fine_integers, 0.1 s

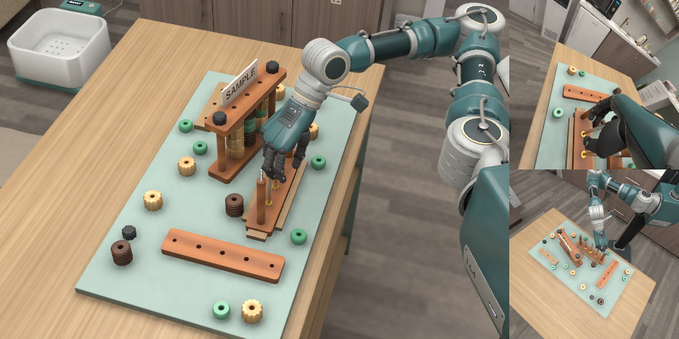R 315 -361 145, 0 0 -100, 85 53 0, 30, tips 15 24 125, 24 69 126, 6 70 126, -10 40 66, -22 39 60. Base. Camera 553 494 1064, -14 -68 -72, -98 20 0
31450,-36082,14536,-15210,-27440,38,3001,1489,2435,12456,2405,6902,12557,649,6971,12561,-1035,4038,6605,-2160,3891,5951,0,0,0

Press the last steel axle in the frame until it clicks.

31498,-36002,14902,-15205,-27437,37,3016,1491,2446,12457,2408,6896,12559,643,7073,12535,-1038,4043,6564,-2137,3889,5949,-9,-17,2
